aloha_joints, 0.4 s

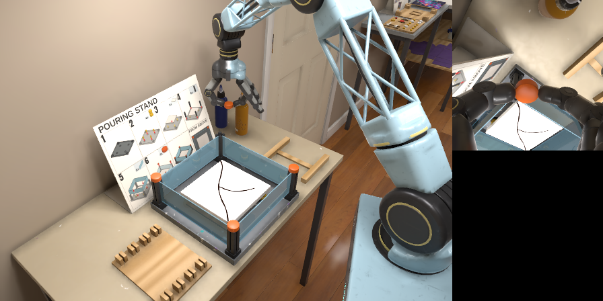R joints 32 39 -9 86 8 59 118, 641 -450 196, -3 6 -100, -95 -31 1, 27, tips 0 -27 158, 30 105 171, 0 23 160, -30 109 170. Torso joints 550. Base. Camera 251 622 897, 27 -73 -62, -94 -35 0
[0.564, 0.688, -0.158, 1.498, 0.147, 1.025, 2.059, 0.18, 0.000, -0.027, 0.158, 0.030, 0.105, 0.171, 0.000, 0.023, 0.160, -0.030, 0.109, 0.170, 0.550, 0.000, 0.000, 0.000]

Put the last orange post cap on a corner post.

[0.492, 0.662, -0.123, 1.649, 0.127, 0.904, 2.082, 0.08, 0.000, -0.025, 0.157, 0.030, 0.105, 0.171, 0.000, 0.020, 0.159, -0.030, 0.114, 0.166, 0.551, 0.000, 0.000, 0.000]
